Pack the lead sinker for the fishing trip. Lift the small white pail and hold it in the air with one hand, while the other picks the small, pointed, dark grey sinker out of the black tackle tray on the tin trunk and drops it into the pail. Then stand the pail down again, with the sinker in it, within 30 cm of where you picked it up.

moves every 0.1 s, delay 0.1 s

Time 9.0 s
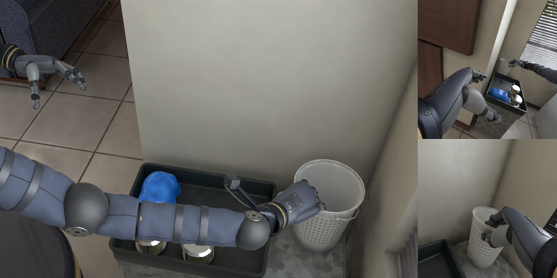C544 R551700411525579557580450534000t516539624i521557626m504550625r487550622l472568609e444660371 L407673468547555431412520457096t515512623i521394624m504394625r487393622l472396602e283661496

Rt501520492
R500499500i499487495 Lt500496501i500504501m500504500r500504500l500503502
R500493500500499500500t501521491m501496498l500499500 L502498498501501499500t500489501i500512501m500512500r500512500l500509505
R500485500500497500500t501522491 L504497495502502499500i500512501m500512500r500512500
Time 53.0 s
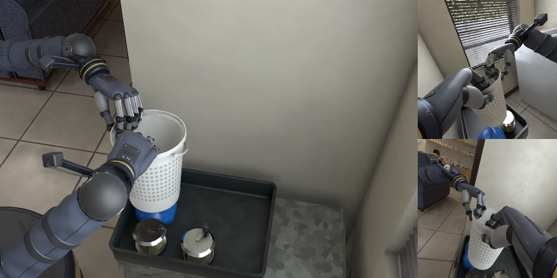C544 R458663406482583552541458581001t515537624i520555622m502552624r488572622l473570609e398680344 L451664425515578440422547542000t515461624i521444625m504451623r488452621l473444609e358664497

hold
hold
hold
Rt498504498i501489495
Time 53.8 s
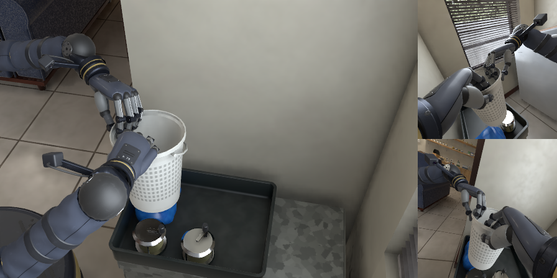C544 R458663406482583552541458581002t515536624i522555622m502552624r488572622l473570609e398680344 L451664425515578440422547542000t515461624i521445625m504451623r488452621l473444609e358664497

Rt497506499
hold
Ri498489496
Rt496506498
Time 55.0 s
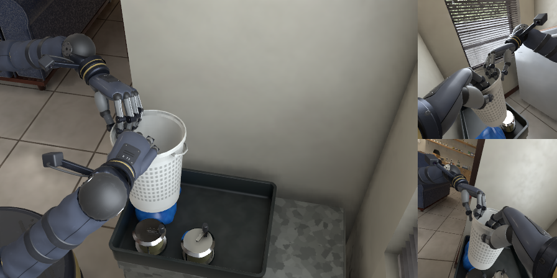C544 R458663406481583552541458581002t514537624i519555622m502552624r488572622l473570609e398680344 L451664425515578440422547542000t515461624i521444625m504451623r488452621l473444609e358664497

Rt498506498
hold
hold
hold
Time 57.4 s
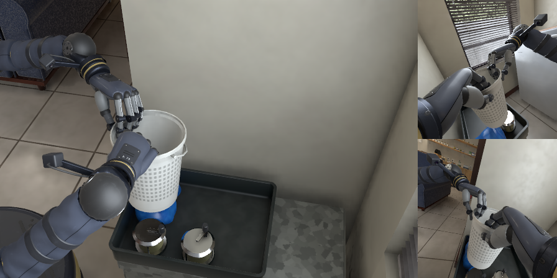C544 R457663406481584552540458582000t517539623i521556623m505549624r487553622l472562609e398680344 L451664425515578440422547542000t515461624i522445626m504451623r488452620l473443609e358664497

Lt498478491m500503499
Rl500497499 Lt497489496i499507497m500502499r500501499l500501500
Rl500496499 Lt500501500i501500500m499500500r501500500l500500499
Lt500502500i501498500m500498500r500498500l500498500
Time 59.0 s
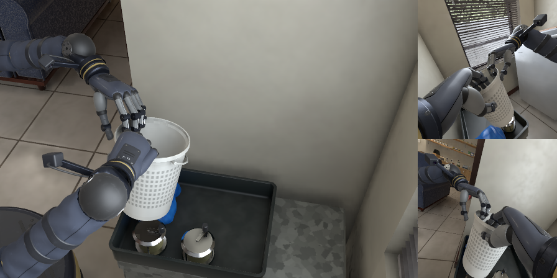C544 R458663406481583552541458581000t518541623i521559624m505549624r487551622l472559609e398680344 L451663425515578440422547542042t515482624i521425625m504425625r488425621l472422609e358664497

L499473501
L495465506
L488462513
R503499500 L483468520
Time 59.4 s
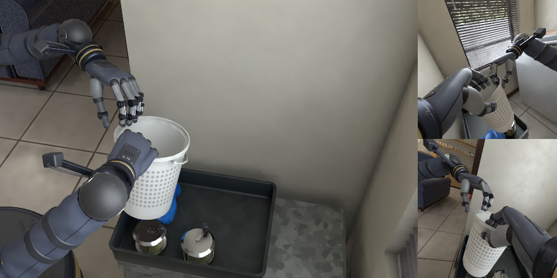C544 R458663406481583552541458581000t518541623i521559624m505548624r487551622l472559609e398680344 L450651427516578440422547542042t515482624i521425625m504425625r488425621l472422609e360660501

R509499500500502499500 L480478523
R521499500501505499500e509500507 L483487519
R533499500502508499500e515500511 L488493513
R543500500502511499500 L494496507
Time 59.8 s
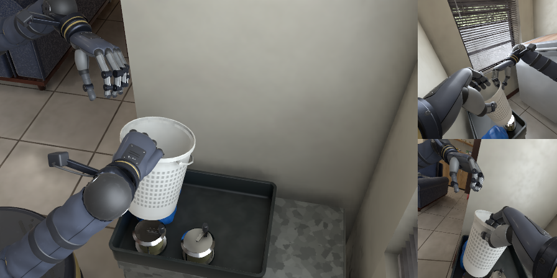C544 R462663406484583553543458580000t518541623i521559624m505548624r487551622l472559609e400680345 L443643434516578440422548541042t515482624i521425625m504425625r488425621l472422609e356657507

R549500500501513498500
R551499500501513497500t497523490l501499500
R552499500502513497500
R552499500502513498500e522495515
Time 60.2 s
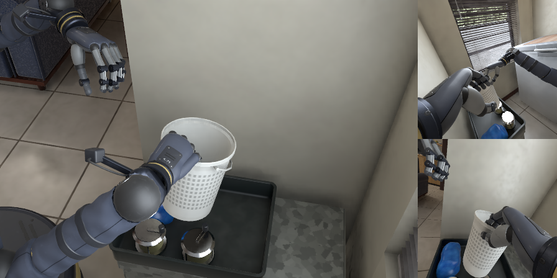C544 R485663407496582557557455569000t518541623i521559624m505548624r487551622l473559609e412678350 L441642436515578440422547542042t515482624i521425625m504425625r488425621l472422609e355657508

R552500500502514498500e522494517
R552500500502514497500e522493516
R552499500502514497500e522491515
R553499500502514497500e523489515
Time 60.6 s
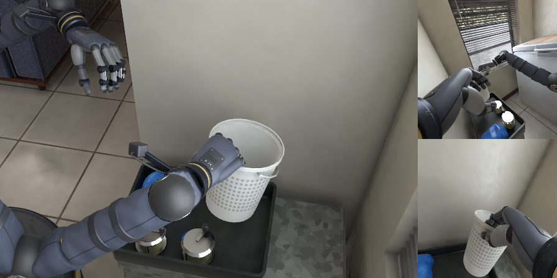C544 R508664407509580559568452556000t518541624i521559624m505548624r487551622l473559609e422675357 L441642436515578440422547542042t515482624i521425625m504425625r488425621l472422609e355657508

R552499500501514497500e523488516
R552501501501513497500t496523489
R551503501502513498500
R547511500502513498500
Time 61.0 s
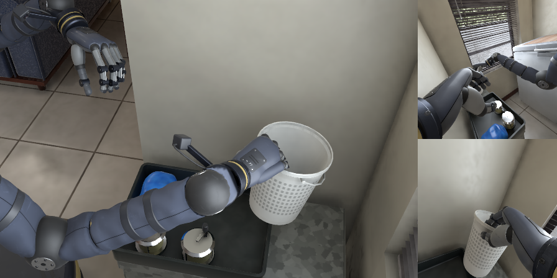C544 R531664407522579558576449541000t518541624i521559624m505548624r487551622l473559609e433669364 L441642436515578440422547542042t515482624i521425625m504425625r488425621l472422609e355657508

R540522500501511497500
R528533501501508498500
R516539501501505498500
R507542500
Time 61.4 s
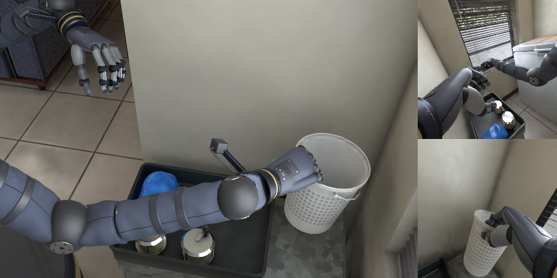C544 R546673407530577556580447530000t518541624i521559624m505548624r487551622l473559609e437666367 L441642436515578440422547542042t515482624i521425625m504425625r488425621l472422609e355657508

R502541499
R499533499
R499522500500501500500
R499511500
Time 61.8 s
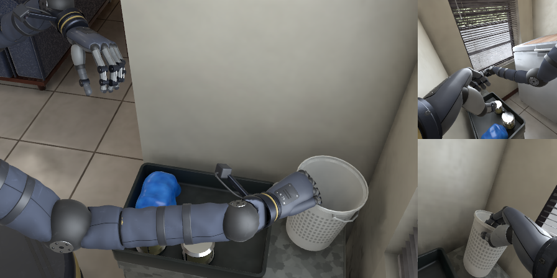C544 R548691407532577556580447528000t518541624i521559624m505548624r487551622l473559609e436667367 L441642436515578440422547542042t515482624i521425625m504425625r488425621l472422609e355657508

R500503500t495522489i499484493m500491495
R500500500
hold
hold
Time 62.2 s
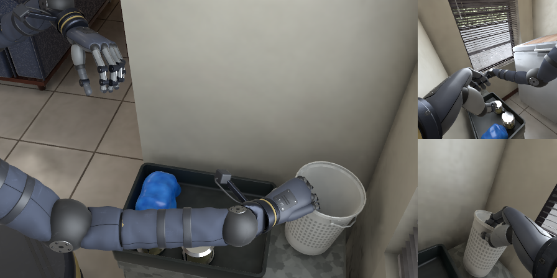C544 R548693407532577555580447528000t518540624i522558624m508548624r487551622l473559609e436667367 L441642436515578440422547542042t515482624i521425625m504425625r488425621l472422609e355657508

hold
hold
R499498500
hold
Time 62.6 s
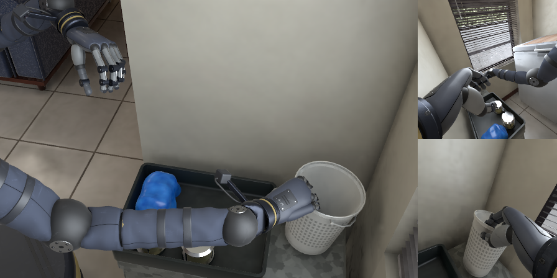C544 R548693407532577555580447528000t518540624i522558624m508548624r487551622l473559609e436667367 L441642436515578440422547542042t515482624i521425625m504425625r488425621l472422609e355657508

hold
hold
R499502500499500497500
R499507500499500495500
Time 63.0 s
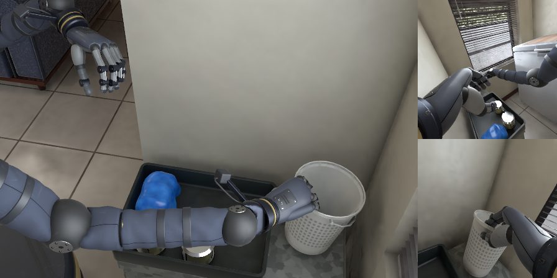C544 R548693408532577555580447528000t518540624i522558624m508548624r487551622l473559609e436667367 L441642436515578440422547542042t515482624i521425625m504425625r488425621l472422609e355657508

R498512500499500493500
R498515500499500492500
R498514500499500494500
R499510499
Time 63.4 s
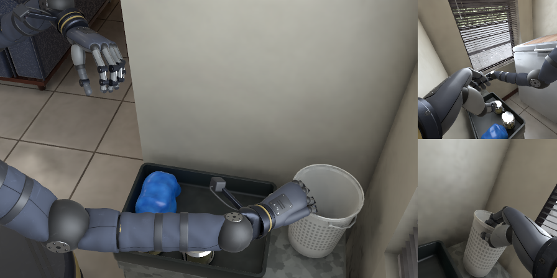C544 R548698408539575554574440529000t518540624i522558624m508548624r487551622l473559609e434668368 L441642436515578440422547542042t515482624i521425625m504425625r488425621l472422609e355657508

R500504500
hold
Rm498491494l501500500
hold
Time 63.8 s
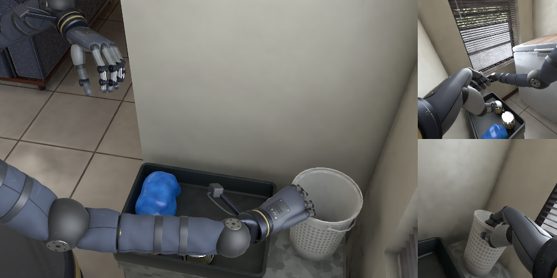C544 R548700407540574554574439529000t518540623i522558624m507548624r487551622l473559609e434668369 L441642436515578440422547542042t515482624i521425625m504425625r488425621l472422609e355657508

hold
Rm503493496
R500501499
hold
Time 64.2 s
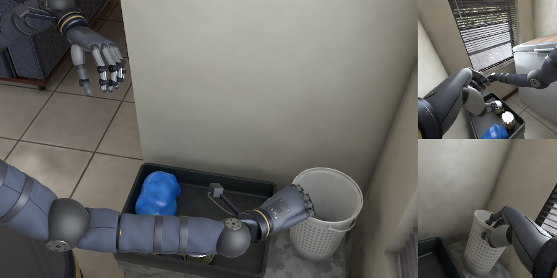C544 R548700407540574554574439529000t518541623i521558624m504548624r487551622l474559609e434668369 L441642436515578440422547542042t515482624i521425625m504425625r488425621l472422609e355657508

R500501500t494522490m500491494l499500500
hold
hold
Rt496512496i499492497m498494497
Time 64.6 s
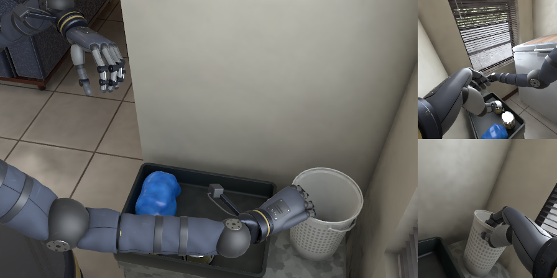C544 R548700407540574554574439529000t518540623i522558624m507548624r487551622l473560609e434668369 L441642436515578440422547542042t515482624i521425625m504425625r488425621l472422609e355657508

Rt500501500i499500500m499500500l501500500
Rt500499500i500502500m500502500r500502500l500501500
Rt500497500i501503500m501503500r500503500l500503500
Rt499496500i501503500m501504500r500504500
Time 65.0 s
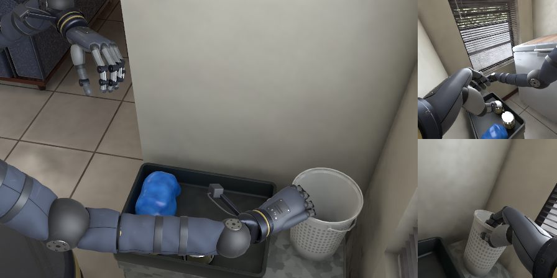C544 R548700407540574553574439529000t519540624i521560625m506549625r487551622l474560609e434668369 L441642436515578440422547542042t515482624i521425625m504425625r488425621l472422609e355657508

Rt498490500i500508500m501510500r499511500l499508500
Rt497481500i500517501m501520501r500518500l500513500
Rt497481501i500518501m499523502r500521500l499515500
Ri499511500m498513500l500512500
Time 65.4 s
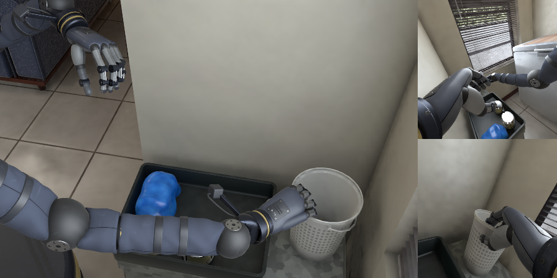C544 R548700407540574553574439529027t517526624i522573625m508564625r487566622l473571610e434668369 L441642436515578440422547542042t515482624i521425625m504425625r488425621l472422609e355657508

Rt499494500i499501500m499508500r500509500
Rm498504499
Rm498504500
hold
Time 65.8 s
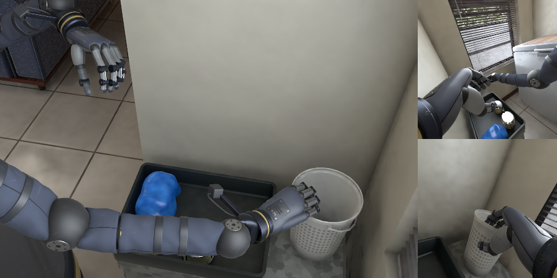C544 R548700407540574554574439529045t515517624i521578625m506575625r487577622l473580609e434668369 L441642436515578440422547542042t515482624i521425625m504425625r488425621l472422609e355657508

hold
R500496500
R499491500
R498480499
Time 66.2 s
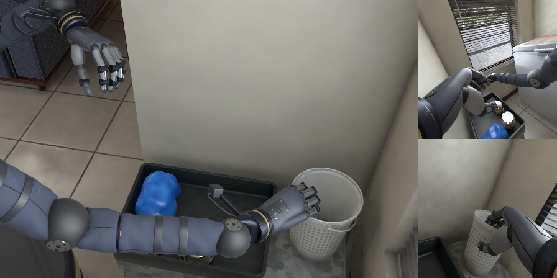C544 R548700407540574554574439529045t515517624i521577625m504577625r487578622l473580609e434668369 L441642436515578440422547542042t515482624i521425625m504425625r488425621l472422609e355657508

R497468498e494505498
R490462492e488509495
R477465483e479514489
R469474475
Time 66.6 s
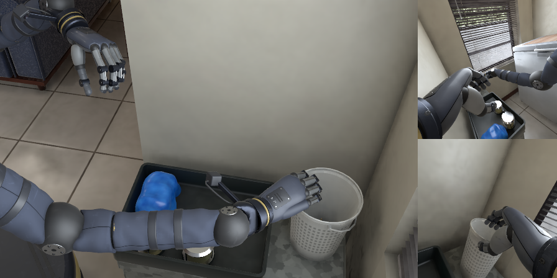C544 R544686405540574553574439529045t515517624i521577625m504577625r487578622l473580609e428672366 L441642436515578440422547542042t515482624i521425625m504425625r488425621l472422609e355657508

R467482473
R472489478
R481494485
R489497492
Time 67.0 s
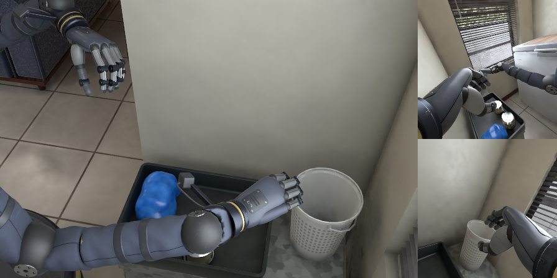C544 R532679395541574553574439529045t515517624i521577625m504577625r487578622l473580609e418677359 L441642436515578440422547542042t515482624i521425625m504425625r488425621l472422609e355657508

hold
hold
hold
hold
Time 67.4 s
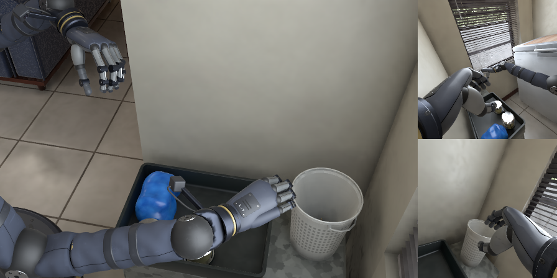C544 R530678393540574553574439529045t515517624i521577625m504577625r487578622l473580609e418677358 L441642436515578440422547542042t515482624i521425625m504425625r488425621l472422609e355657508

hold
hold
hold
hold
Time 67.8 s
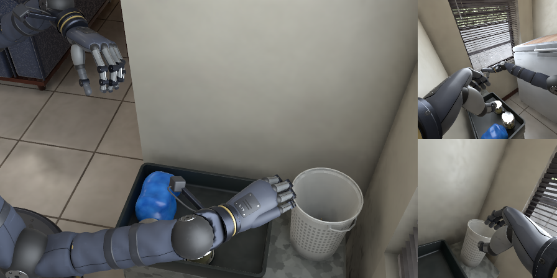C544 R530678394540574554574439529045t515517624i521577625m504577625r487578622l473580609e418677358 L441642436515578440422547542042t515482624i521425625m504425625r488425621l472422609e355657508

hold
hold
hold
hold
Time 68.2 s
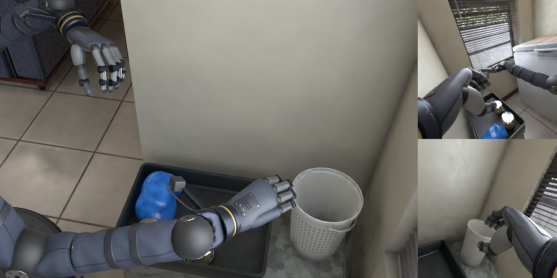C544 R530678393540574554574439529045t515517624i521577625m504577625r487578622l473580609e418677358 L441642436515578440422547542042t515482624i521425625m504425625r488425621l472422609e355657508

hold
hold
hold
hold
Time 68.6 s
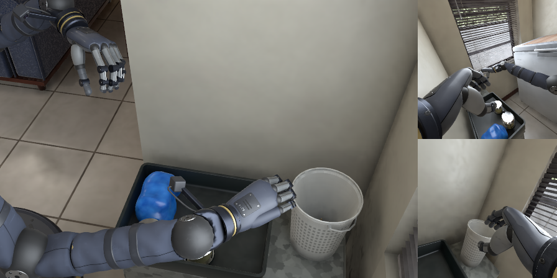C544 R530678393540574554574439529045t515517624i521577625m504577625r487578622l473580609e418677358 L441642436515578440422547542042t515482624i521425625m504425625r488425621l472422609e355657508

done
